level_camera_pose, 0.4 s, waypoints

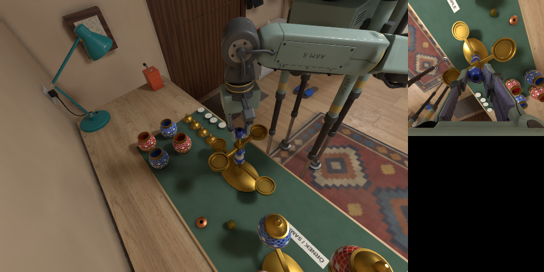R 45 402 360, 0 100 0, -99 0 -13, 31. Base. Camera 664, -11 75 65, 99 14 0
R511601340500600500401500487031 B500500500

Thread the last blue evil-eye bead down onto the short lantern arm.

R511607340500600500401500487026
